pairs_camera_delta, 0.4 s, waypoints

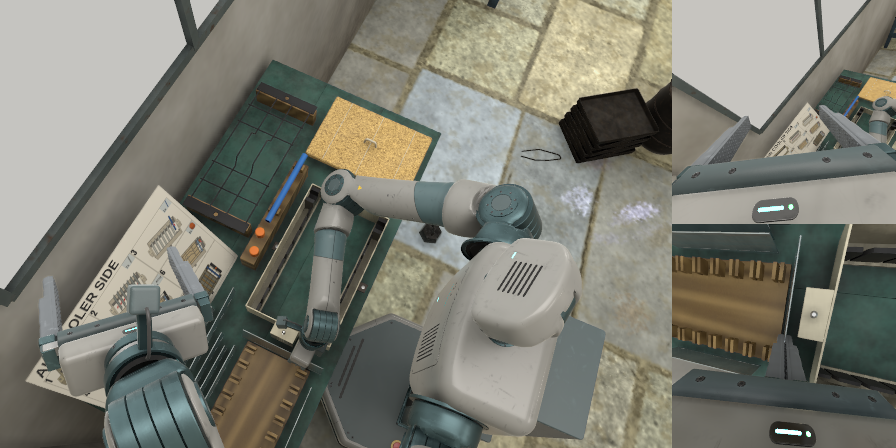R -110 360 1388, -30 49 82, 39 -72 57, 1. L -265 60 615, -48 -41 78, 88 -23 42, 128. Base. Camera 1460, 7 -36 -93

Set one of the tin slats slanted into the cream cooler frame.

R: position x=+9 y=-36 z=-75 rotation rx=-1.1 ry=-0.5 rz=+0.1 grip=-1 | L: position x=+0 y=+0 z=+0 | base forward=+0 left=+0 turn_left=+0.0
